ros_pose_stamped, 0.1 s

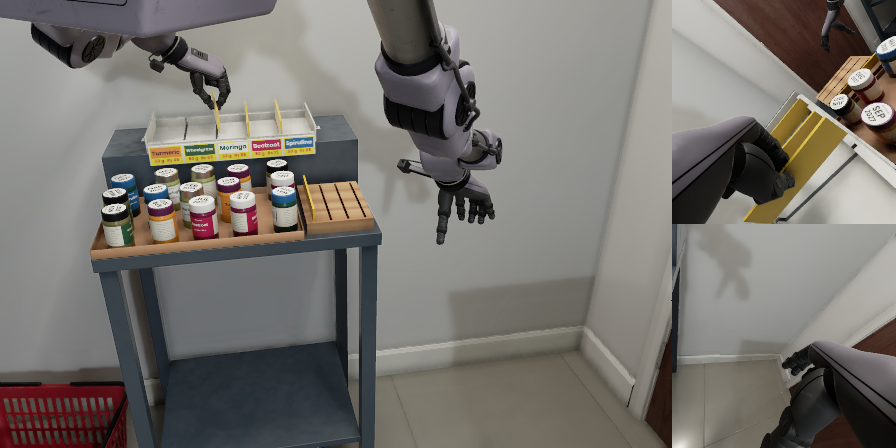R 620 -65 809, 0 0 -100, 100 0 0, 96, tips 15 -12 123, 26 105 124, 5 106 125, -16 106 122, -40 102 103. L 573 541 978, 25 13 -96, -70 71 -8, 0, tips 15 -41 123, 21 -54 125, 5 -52 125, -12 -42 56, -28 -40 51. Base. Camera -381 -512 1365, 72 53 -45, 59 -81 -2
right_pose: {position: {x: 0.6196, y: -0.0654, z: 0.8085}, orientation: {x: 0.707, y: 0.707, z: 0.000, w: 0.000}}
right_gripper: {position: 0.0960}
right_thumb: {thumb_x: 0.0150, thumb_y: -0.0120, thumb_z: 0.1231}
right_index: {index_x: 0.0259, index_y: 0.1054, index_z: 0.1244}
right_middle: {middle_x: 0.0050, middle_y: 0.1063, middle_z: 0.1253}
right_ring: {ring_x: -0.0161, ring_y: 0.1062, ring_z: 0.1217}
right_little: {little_x: -0.0397, little_y: 0.1020, little_z: 0.1032}
left_pose: {position: {x: 0.5732, y: 0.5409, z: 0.9781}, orientation: {x: -0.378, y: 0.915, z: 0.013, w: 0.142}}
left_gripper: {position: 0.0000}
left_thumb: {thumb_x: 0.0148, thumb_y: -0.0407, thumb_z: 0.1235}
left_index: {index_x: 0.0210, index_y: -0.0535, index_z: 0.1248}
left_middle: {middle_x: 0.0050, middle_y: -0.0525, middle_z: 0.1254}
left_ring: {ring_x: -0.0117, ring_y: -0.0420, ring_z: 0.0560}
left_little: {little_x: -0.0276, little_y: -0.0395, little_z: 0.0513}
base: {forward: 0.0000, left: 0.0000, turn_left: 0.000}

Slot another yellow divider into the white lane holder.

right_pose: {position: {x: 0.6194, y: -0.0656, z: 0.8083}, orientation: {x: 0.707, y: 0.707, z: 0.000, w: 0.000}}
left_pose: {position: {x: 0.5734, y: 0.5463, z: 0.9753}, orientation: {x: -0.378, y: 0.914, z: 0.016, w: 0.143}}
left_thumb: {thumb_x: 0.0214, thumb_y: -0.0777, thumb_z: 0.1015}
left_index: {index_x: 0.0190, index_y: -0.0340, index_z: 0.1150}
left_middle: {middle_x: 0.0050, middle_y: -0.0317, middle_z: 0.1126}
left_ring: {ring_x: -0.0115, ring_y: -0.0412, ring_z: 0.0564}
left_little: {little_x: -0.0274, little_y: -0.0396, little_z: 0.0512}
base: {forward: 0.0000, left: -0.0001, turn_left: 0.000}
